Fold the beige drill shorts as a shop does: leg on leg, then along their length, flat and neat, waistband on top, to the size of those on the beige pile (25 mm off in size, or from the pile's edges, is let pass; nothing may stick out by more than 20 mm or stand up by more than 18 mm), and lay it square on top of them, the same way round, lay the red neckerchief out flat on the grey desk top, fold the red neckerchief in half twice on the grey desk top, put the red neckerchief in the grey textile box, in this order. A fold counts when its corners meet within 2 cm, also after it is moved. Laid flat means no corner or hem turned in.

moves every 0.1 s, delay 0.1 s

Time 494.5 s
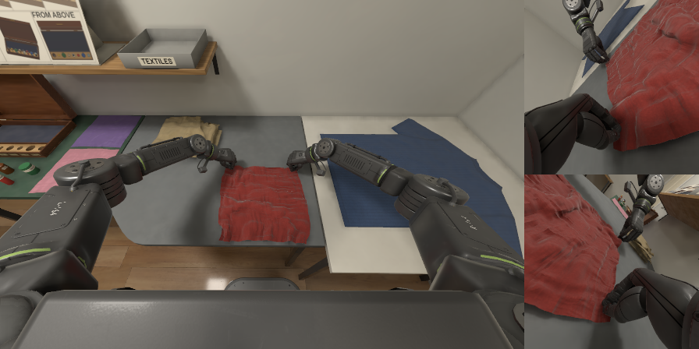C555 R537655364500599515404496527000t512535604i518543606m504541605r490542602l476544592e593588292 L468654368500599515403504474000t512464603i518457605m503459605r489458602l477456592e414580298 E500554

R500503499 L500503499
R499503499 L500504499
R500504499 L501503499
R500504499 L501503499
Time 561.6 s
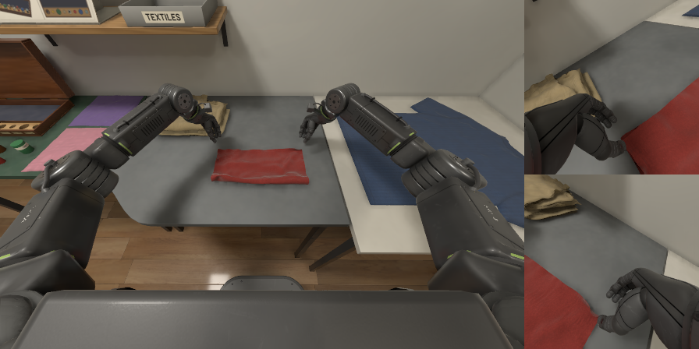C555 R543617374476593473488525596029t512518604i517560606m503561605r489561602l477563592e593576298 L459617375523593472487475404030t512482604i518439606m504439606r489439602l477438592e411575297 E500554

R501487494511483493500 L498487495511517507500
R501487493511484493500 L498487495511517507500
R501488493510485494500 L499488495510515506500
R501492495507490496500 L499492496507510504500
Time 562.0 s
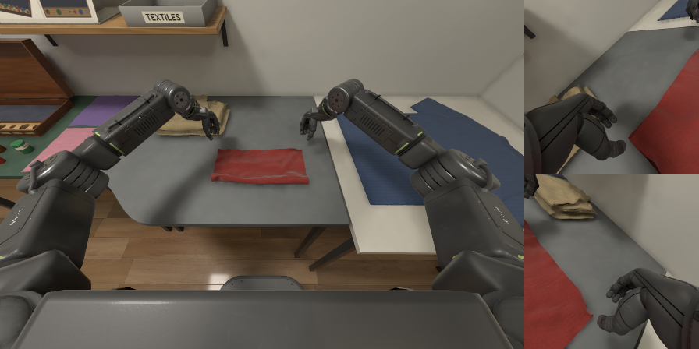C555 R544613373489598481470515594029t512518604i517560606m503561605r489561602l477563592e596574296 L458613374510598482469486406030t512482604i518439606m504439606r489439602l477438592e407574296 E500554

L500496497503505502500
R500499499 L500499499
R500499499500499500500
R500499499
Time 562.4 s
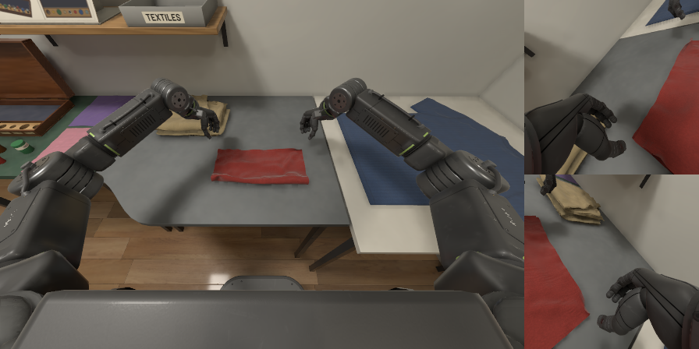C555 R544611372494599487462510592029t512518604i517560606m503561605r489561602l477563592e598574295 L458611373505599487461490408030t512482604i518439606m504439606r489439602l477438592e406573295 E500554

hold
hold
R496499493502496500500t500503500i500496500m500497500r500497500l500497500 L505499492502505500500t500497500i500504500m500503500r500503500l500503500
R491499486504491501500t500505500i500494500m500495500r500495500l500495500 L510499485504510500500t500495500i500506500m500506500r500505500l500505500
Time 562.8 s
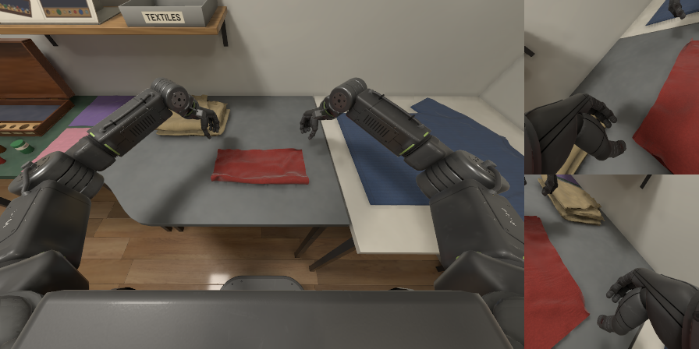C555 R544611372494599487461510592029t512518604i517560606m503561605r489561602l477563592e598574295 L458611373505599487461490409030t512482604i518439606m504439606r489439602l477438592e406573295 E500554

R488500480505487501500i500494500m500495500r500495500l500495500 L514499479505514499500t500495500i500506500r500505500l500505500
R486500477505485502500t500504500i500494500m500495500r500495500l500495500 L516500477505515499500t500496500i500506500m500506500r500505500l500505500
R485501476505483502500t500503501i500494500m500495500r500495500l500495500 L517500476505516499500t500496500i500506500m500506500r500505500l500505500
R483501476506482502500t500503501i500493500m500495500r500495500l500495500 L518501476506517499500i500506499m500506499r500505500l500505500
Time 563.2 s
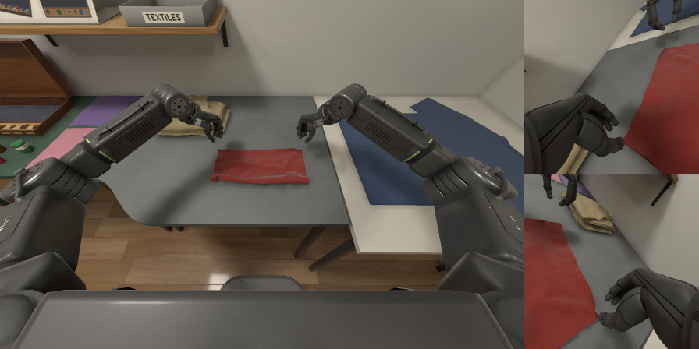C555 R539611365495600493445503584016t513524604i517551606m503554605r489554602l476555592e602576292 L463611366504600493444496417015t513475604i518448606m504448606r489446602l477445592e402575291 E500554

R482502475506481502500t500504500i500493500m500495500r500494500l501495500 L519501475506519499500t500496500i500506499m500506499r500505500l500505500
R482501474505481502500t500506500i500493500m500494500r500494500l501495500 L520502474505520498500t500496500i500506500m500505500r500505500l500505500
R481502474505480502500t500507499i500495499m500494499r500494500l500495500 L520503473505520498500t500496500m500504500r500505500l500505500
R481503474505480502500t500506500m500494500r500494500l500495500 L520503473504520498500t500496500i500505500m500505500r500506500l500505500
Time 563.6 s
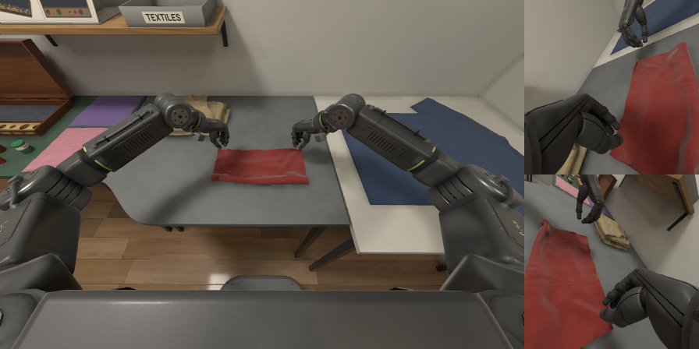C555 R533612357494600498429497571004t513529605i517544606m503547606r489547602l477550592e604578289 L469612358504600499428502430005t513472604i518454606m504454605r489452602l477451592e400577289 E500554

R480504474504480502500t500506500m500495500l500495500 L520504473504521498500t500496500r500505500l500505500
R480505474504479502500t500505500 L520504474503521498500t500496500
R480505474503479501500t500506498i500496499m500498499 L520505474503521498500t500495500
R480506475503480501500t502515494i499491497m501496498e497503501 L520505475502520498500t500497500
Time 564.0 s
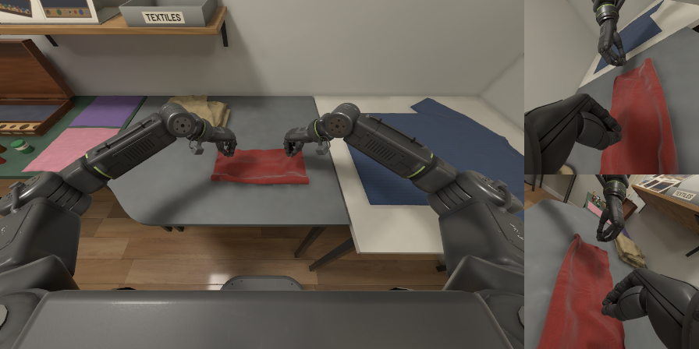C555 R526613349492600502414492551000t513534605i517543606m503542605r489542602l477544592e604580287 L476613349506600502413507451000t513467605i518457606m504458605r489457602l476456592e399579287 E500554

R480506476503481501500t501508497i500494498m501498499 L519506476502520498500t501491497i499506498m500503499
R481507478502481501500t501504499i500496499m500499500 L518507477501519498500t502479490i499512495m500506497
R482512479501482501500t501503499 L517512479501518498500t503477488i498514493m500506496e506506503
R483518480501483502500 L517518480500517498500t501490496i498507497m500502499
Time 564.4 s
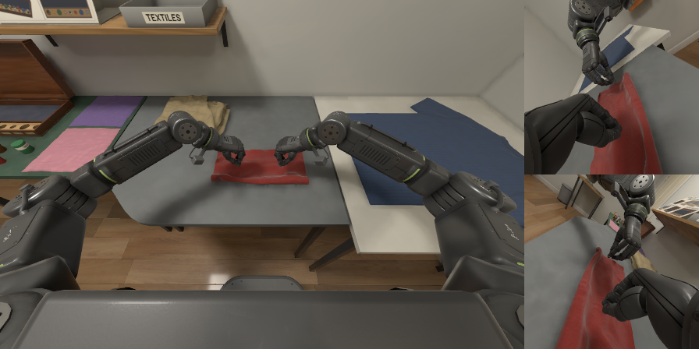C555 R518616340490599503404490526000t512535604i518543606m503541605r489542602l477544592e602582288 L484616340510599503404510476000t512460602i520461605m503460604r489457602l477456592e401582287 E500554

R484523482500484502500t501503499i500497499 L515523482500516498500t501500500i497501499m501500500
R485524484500486502500 L513524484500514498500t501502501i498500500m500501500
R490517489500490501500 L509517489500509499500t501501500m500501500
Rt500503499 Li500502500
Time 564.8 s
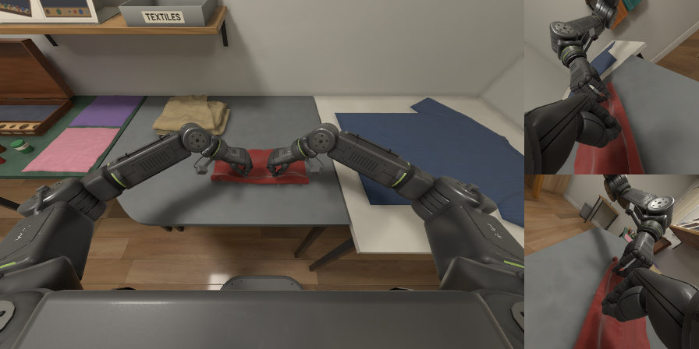C555 R513623335488599501401488510000t512535605i518542605m503541605r489542602l477544592e600585288 L488623335512599501401512492000t511462603i518458605m503458605r489457602l477456592e403585288 E500554

Ri500499500 Lt501500500
Lt501500500
L500500499
Rt501505499i499497499 Li500501500
Lt500500499m499500500
Rt501504499
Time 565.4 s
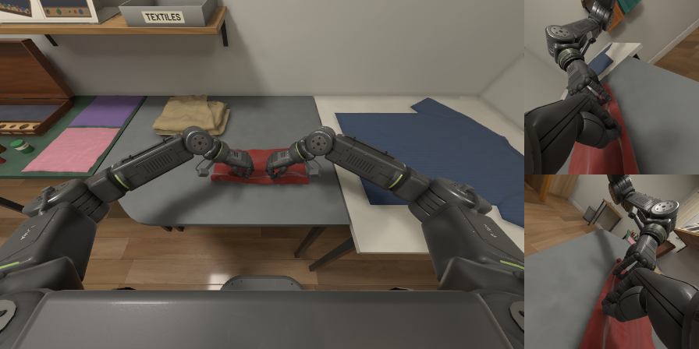C555 R513625334488599501401488507000t512535605i518543606m503541605r489542602l477544592e599587288 L489625334512599501401512493000t511462602i519458605m503459605r489457602l477456592e404586288 E500554

Rt500503499 Li500501500
Ri500497499
R500500499 Lm501500500
R500502499t501503499 L500501499
R500504499 L500503499
R500505499 L500505499
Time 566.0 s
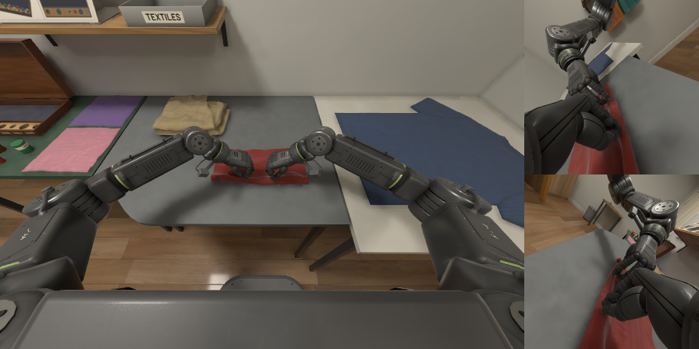C555 R513625334488599501401488507000t512535605i518543606m503541605r489542602l477544592e599587288 L489625334512599501401512493000t511463602i519459605m503459605r489457602l477456592e404586288 E500554

R500505499t501504499 L500505499
R500505499 L500505499
R500505499 L500505499
R500505499 L500505499
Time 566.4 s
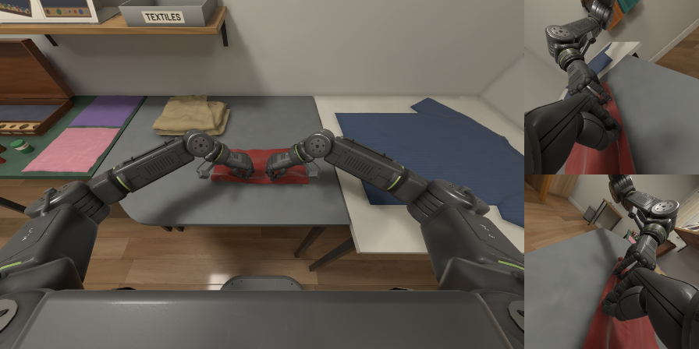C555 R513627334488599501401488507000t512535605i518543606m503541605r489542602l477544592e599588288 L489627334512599501401512493000t511463602i519459605m503459605r489457602l477456592e404587287 E500554

R500505499t500503499 L500505499t501493498i499506498m500504499r500504500l500504500
R500505499t501512496i499491497m500497499r500496500l500496500 L500505499t503481491i498513494m501507497
R500505499t503524488i498484493m501494497 L500505499t505472483i497518490m501510494
R500505499t505533480i497479489m501491495 L500505499
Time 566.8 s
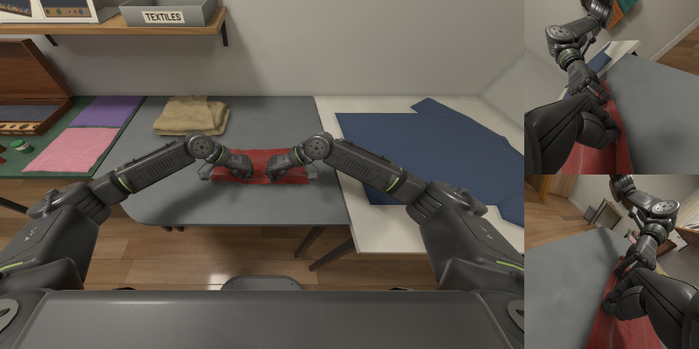C555 R513629334488599501401488507000t512537604i519542605m503541605r489540603l476542592e598588287 L489629334512599501401512493000t510461602i516462604m503459606r489461603l476460592e404588287 E500554

R500505499t506532480m501490494 L501505499t507473484
R500505499 L501505499
R500505499t506529482 L500505499t507473484
R500505499t506528482i497482490m500489494 L500505500i498515491
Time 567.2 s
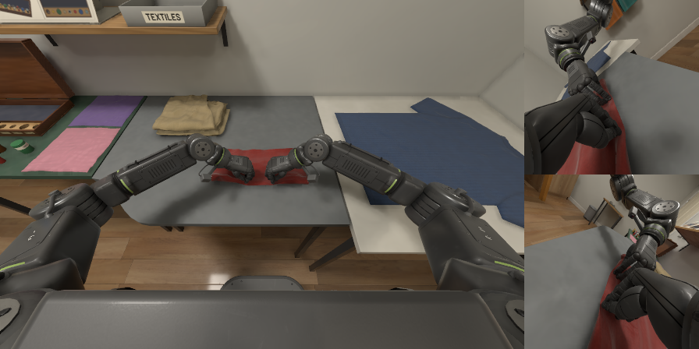C555 R513631334488599501401488507000t511541603i518539605m504542606r489538602l477540592e598589287 L489631334512599501401512493000t510460602i517463603m505457606r489461602l477460592e405589287 E500554

R500505499 L500505500
R501506500i497482490 L500506499i498515492
R501499500 L500499500
R501499500 L499499500
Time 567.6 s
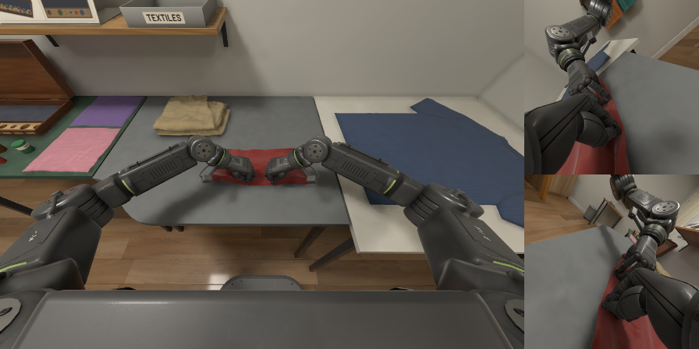C554 R512632335487599501401487507000t511541603i518539604m503541605r489538602l477540592e598590288 L489632335512599501401512493000t511459602i518463604m505458605r489461602l477460592e405589287 E500554

Lm499512494
hold
hold
hold
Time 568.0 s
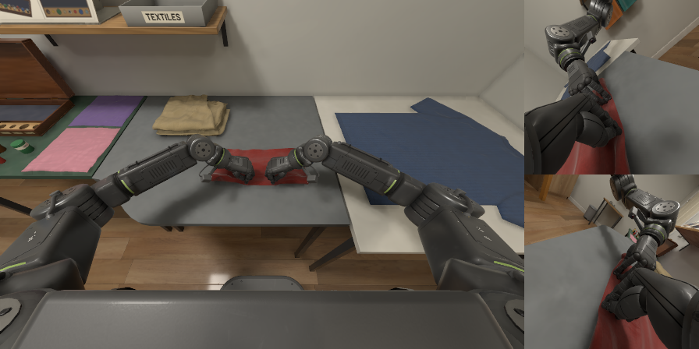C555 R513632334488599501401488507000t511542603i518539604m503541605r489538602l477540592e598590287 L489632335512599501401512493000t511459602i518463604m503458606r489461602l477460592e405589287 E500554

hold
hold
hold
hold
L500500499
R500501500 L500501499
hold
hold
hold
R500501499
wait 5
R502501499 L499502499
R505501499 L495501500
R509501499 L492502500
R511502500 L489502500
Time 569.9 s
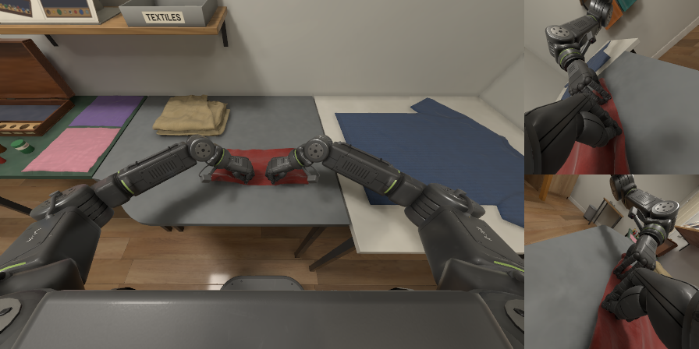C555 R513632334488599501401488507000t511542602i518539604m503541605r489538602l477540592e598590287 L489632335512599501401512493000t511459602i518463604m503457606r489461602l477460592e405589286 E500554

R512502500 L488502500
R512502500 L487503500
R512503500 L487503501
R512503499 L488503501
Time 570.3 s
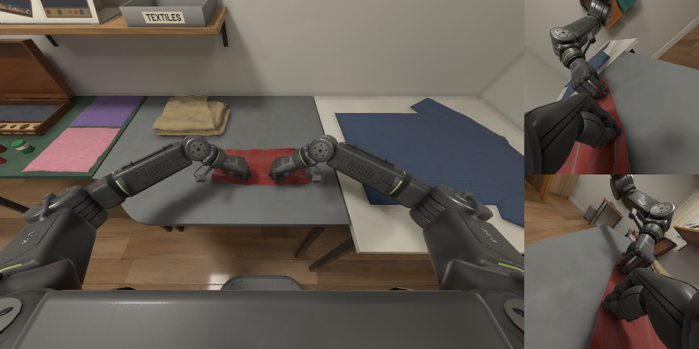C555 R517632334487599501401487507000t511542602i518539604m503542606r489538602l477540592e601589285 L485632335512599501401512493000t511458602i518463604m503457606r489461602l477460592e402588285 E500554

R512503499 L488503500
R513503500 L487504500
R513503500 L486504500
R512503500 L486504501
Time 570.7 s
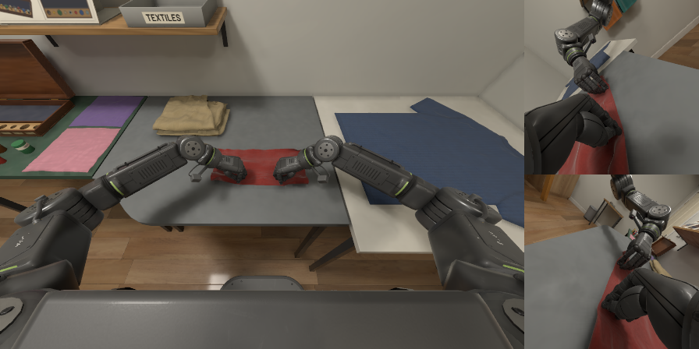C554 R521632335487599501401487507000t511542602i518539604m503542606r489538602l477540592e603589284 L481632336513599501401513494000t510457601i518463604m503455607r489461602l477460592e400588283 E500554

R512503499 L486503501
R513503499 L486503501
R512503500 L487504500m501516492
R508503500
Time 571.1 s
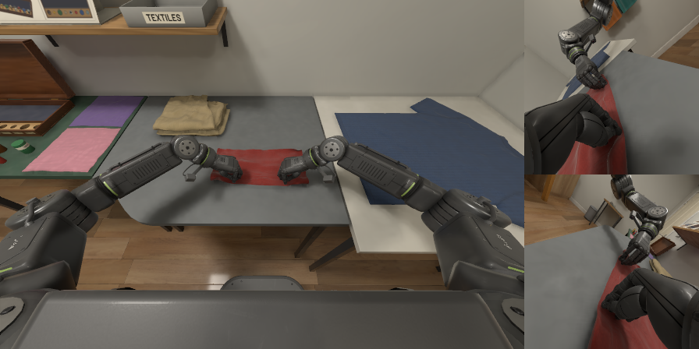C554 R525632334487599501401487507000t511543602i518539604m503543606r489538602l477540592e605588282 L477631336513599501401513493000t510457601i518463604m503454607r489461602l477460592e398587282 E500554

hold
hold
hold
Li498515491
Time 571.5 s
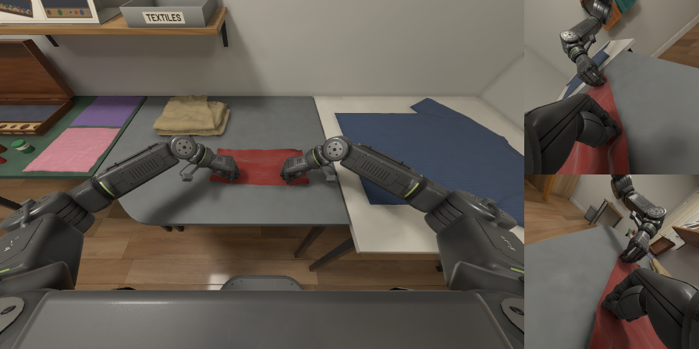C554 R526632334487599501401487507000t511543602i518539604m503543606r489538602l477540592e606588282 L476631336513599501401513493000t510457601i517464603m503454607r489461602l477460592e398587282 E500554

hold
hold
hold
hold
Li498514492
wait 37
R503503500 L496503500
R506502500 L493503500
R510502500 L490503500
R512502500 L488503500
R512502499 L487503500
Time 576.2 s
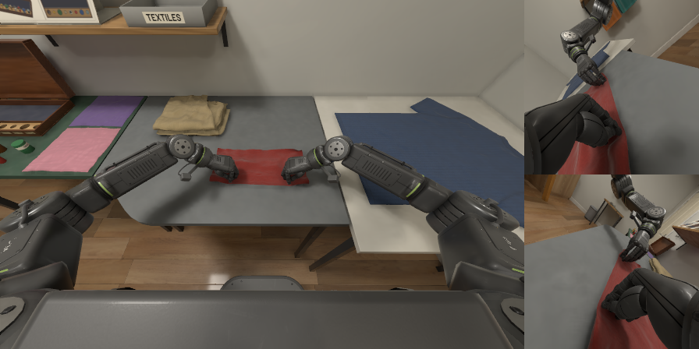C554 R527632334487599501401487507000t511543602i518539604m503543606r489538602l477540592e606588281 L474631336513599501401513494000t510456601i517464603m503453607r489461602l477460592e397587281 E500554

R511503499 L486503500
R511503499 L487503500
R512503500 L486504500
R512503500 L487504500
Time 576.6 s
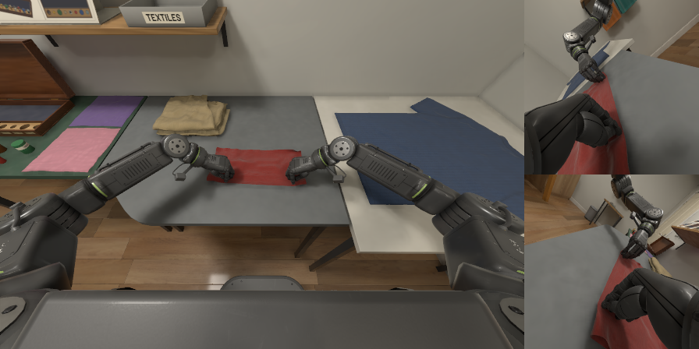C554 R531632334487599501401487507000t511543602i518538604m503543606r489538602l477540592e608587279 L471631336513599501401513493000t510456601i517464603m503453608r489461602l477460592e396586280 E500554

R512503500 L487503500
R513503500 L487503500
R513503500 L487504501t507478486
R512503500 L487504501
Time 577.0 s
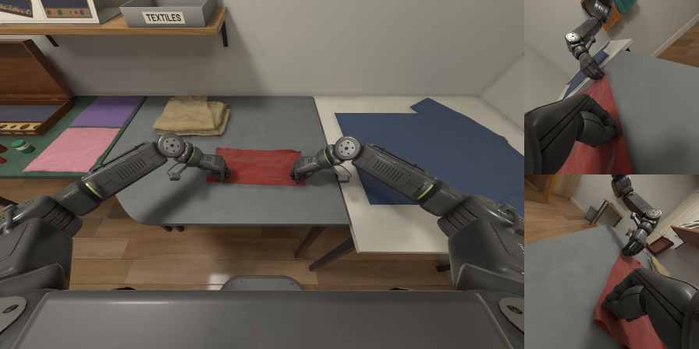C554 R535632335487599501401487507000t511543602i518538604m503543606r489538602l477540592e610586278 L467631337513599501401513494000t510455600i517464603m503452608r489461602l477460592e394585278 E500554

R512503500 L487503500
R513503500 L487503500
R513503500 L487503500499500501500
R511503500 L489504500
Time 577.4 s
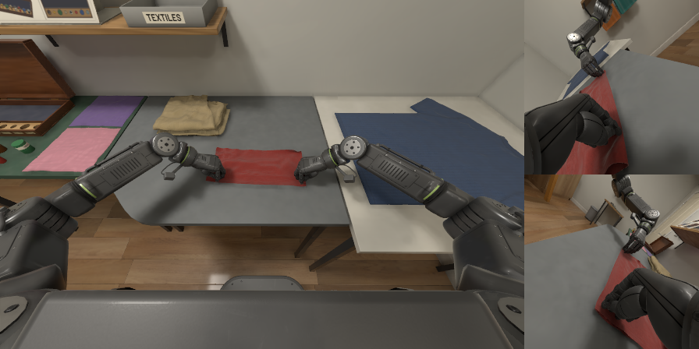C554 R539632335487599501401487507000t511543602i518538604m503543606r489538602l477540592e612585276 L462631337513599501401513493000t510455600i517464603m503453608r489461602l477460592e393585277 E500554

hold
hold
hold
hold
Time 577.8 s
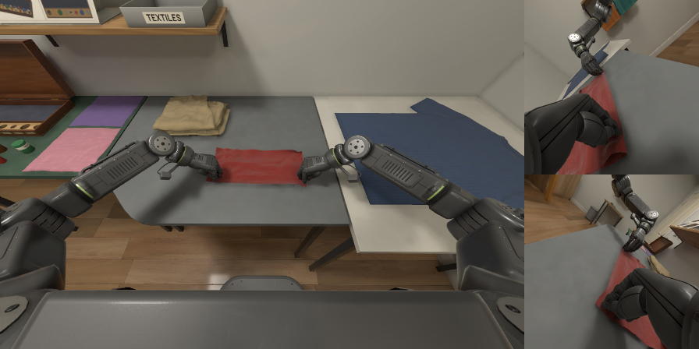C554 R541631335487599501401487507000t511543602i518538604m503544606r489538602l477540592e612585276 L461631337513599501401513494000t510455600i517464603m503452608r489461602l477460592e392584276 E500554

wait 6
R502493499499501499500 L497493499
R502484499499501498500 L497484499499499502500
R500481499 L499481500
R500485499500500498500t506526483 L501485499500499501500
R500491499 L501491499500498501500
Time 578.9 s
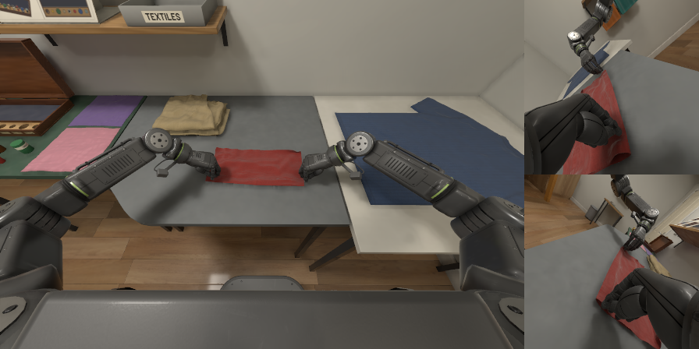C555 R541628334489599501401489508000t511543602i518538604m503542606r489538602l477540592e613583275 L460627337511599500401511493000t511455600i517464603m503453608r489461602l477460592e391583276 E500554

R499494500 L501494500499497501500
R498495501500499499500t502498501i499501500m500499499r500504500l500504500 L500495501499496502500t505485492i499509496m501513493r500497500l500496500
R498495501500499498500t501496501i500502501 L501495501499495502500t503492497i500504497m501511494
R498495502t501502499i500499500m500498499 L501495501500494501500t502502502i501499500m500508496r500497500
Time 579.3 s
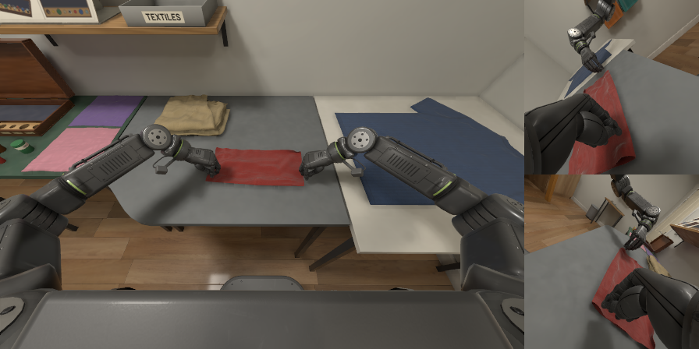C555 R541625334490600500401490508000t511542602i518539605m503542606r489539602l477541592e613582276 L460625337510600500401510490000t510455601i517463604m503453608r489461602l477460592e391581276 E500554

R498495502500499498500t501499499i501499499m500499499 L501495501500493501500t502506503i501496501m500506497
R498495503t500498500i501499500 L501495502500492501500t501504501i500497501
R497495503500499498500t500497500i501501500m500499500 L501495503499491501500t501504501
R496496503500498498500t500499500i500501500m500499500 L501496503499489501500
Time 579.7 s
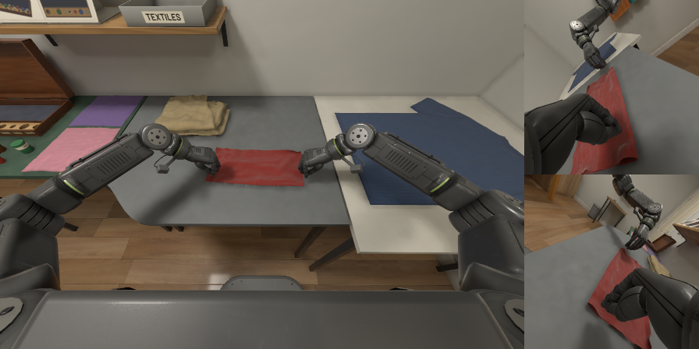C555 R540623336493600500400493506000t511540602i519540605m503542605r489542602l477544592e612582278 L460623338508600500402508480000t510458602i519461604m503455607r489458602l477456592e390580276 E500554

R496496504i500501500 L502497504499488501500t501503501
R496496505500498499500 L502497504499486501500i501499501m500504498
R495496506500498499500i501502501 L502497505499485502500
R495497506500497498500 L502497505500484502500t500503501
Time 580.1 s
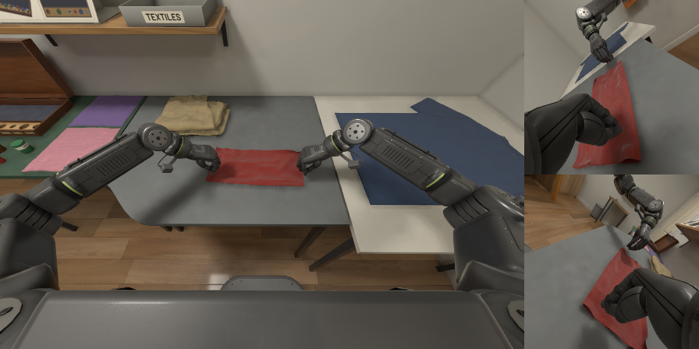C555 R539622337494600500400494505000t511539602i519539605m503542606r489542602l477544592e610582280 L461622339507600500406506468000t510459602i519461604m503455607r489458602l477456592e390580276 E500554

R494497507500497498500t499500500 L503497505500483501500t500505501i501498500
R494497507500497498500t499499499 L503497506500482501500m500503498
R493497508501497499500 L503497507499481501500t500504501
R494498508501496499500e490496512 L503498508499480501500t500502501i501498501m500503498
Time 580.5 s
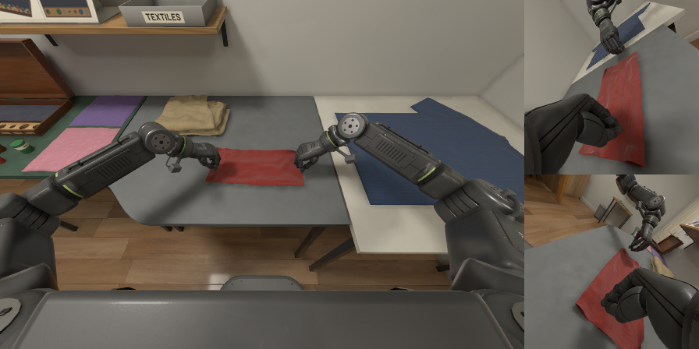C555 R537621340497600499400497501000t511539601i520541605m503542606r489542602l477544592e606581285 L462621342505600500416504446000t510460602i519461604m503456607r489458602l477456592e390579276 E500554

R493498508500496499500e490494513 L503498508499479501500
R493498509500496499500t499500500e489492514 L503498508500478501500i500499501
R493499509500496499500e489492514 L503498508500478502500
R493499509500496499500e488494513 L503498508500477502500
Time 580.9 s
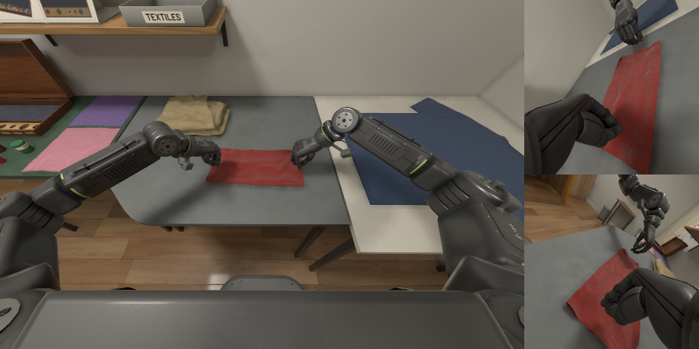C555 R535621343498600499400498496000t511539601i520541605m503541605r489542602l477544592e604580288 L462621345504600500430502429000t510460602i520460605m503456607r489458602l477456592e391580277 E500554

R493499509501496499500e488494513 L503499508499477501500t500503501i500499500
R493498509501496499500e487493514 L504499508499477501500
R492499509501495499500e487492513 L503499508500477501500
R493499509500495499500e486492513 L503499508500477501500t500502500i500499500
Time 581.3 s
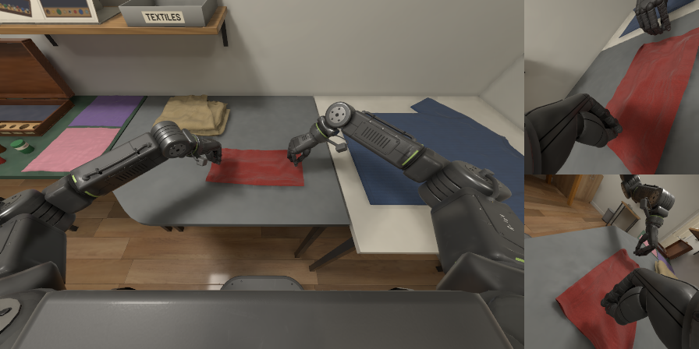C555 R532621347499600499400499491000t511539601i520541605m503541605r489542602l477544592e600577292 L463621348502600499452500412000t510460602i520460604m503456606r489458602l477456592e394582279 E500554

R493499509500496499500e486493513 L503499508500478501500e513504512
R493499509500496499500e486493512 L503499507500479501500e513500515
R493499508500496499500e487494511 L503499507500480501500e511495515
R496499505 L502499504500486501500
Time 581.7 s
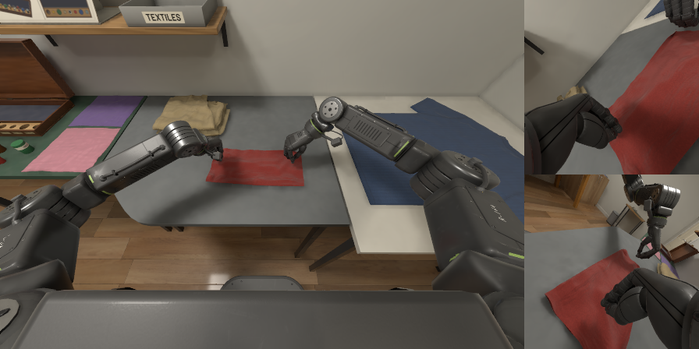C555 R530620351500600499401500485000t511539601i520541605m503541605r489542602l477544592e594574298 L465620351501600499481499402000t510460602i519460604m503456606r489458602l477456592e399583284 E500554

R498499502
hold
hold
R498507499501500500500 L500508502e501498502
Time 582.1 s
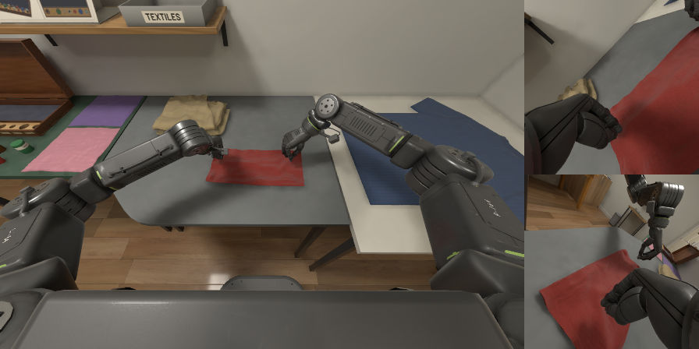C555 R529620352501600499401501483000t511539601i520541605m503541605r489542602l477544592e593573298 L465620352500600499490499400000t510460602i519460604m503456606r489458602l477456592e400582286 E500554

R495515500501500501500 L500516505e502497504
R493521500 L500521507e503499504
R493520500501500501500 L500520507
R496514499 L500514504
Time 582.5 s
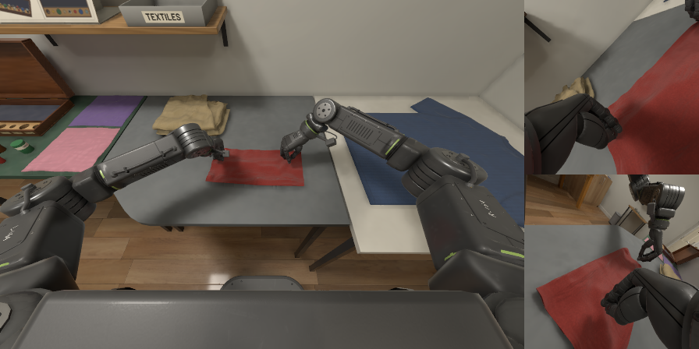C555 R527624352500600500401500483000t511539601i520541605m503541605r489542602l477544592e592575299 L465625354500600499490499401000t510460602i519460604m503456606r489458602l477456592e400582287 E500554

L500507501501501501500
R500501499
hold
L501499499500500500500
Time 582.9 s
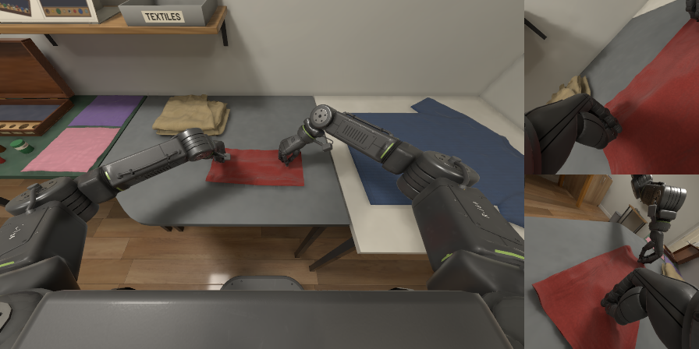C555 R526628352500600500401500483000t511539601i520541605m503541605r489542602l477544592e591577298 L465628355499600500489500401000t510460602i519460604m503456606r489458602l477456592e401583287 E500554

hold
R500501499 L500501499
R500502499 L500502499
R500503499 L500503499
R500503499 L500503499
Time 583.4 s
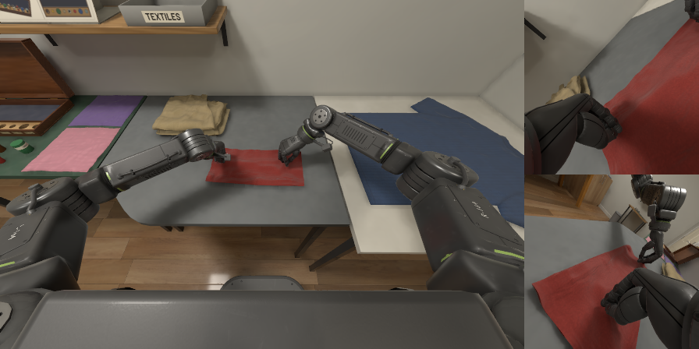C555 R526629352500600500401500483000t511539601i520541605m503541605r489542602l477544592e591577298 L465629355500600500489500401000t510460602i519460604m503456606r489458602l477456592e401583287 E500554

R500504499 L500504499
R500504499 L500504499
R500504499 L500504499t501501501i500502499m501505498r500504500l500502500
R500503499 L500503499t503490496i499508497m501508497l500504500
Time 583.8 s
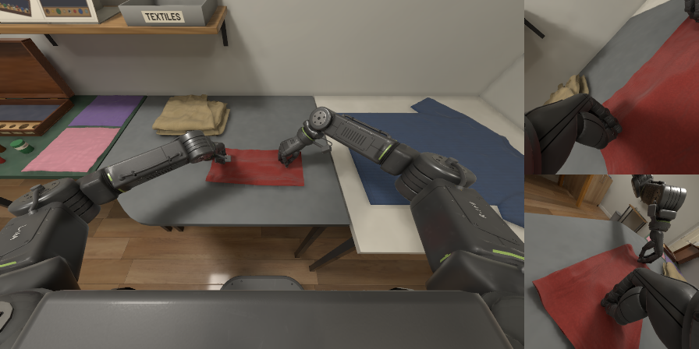C555 R526630352500600500401500483000t511539601i520541605m503541605r489542602l477544592e590578298 L465630355500600500489500401000t510460602i519460604m503456606r489458602l477456592e401583286 E500554

R500503499t500505498i499495498m500497499r500496500l500496500 L500503499t505478489i497514494m501512495
R500503499t502518492i497488494m501493497 L500504499t505473484i496514493m501513493
R500504499t504528484i497483491m501490495 L500504499t505476485
R500499499t505527484i498484491 L500499499i498515491m502510494
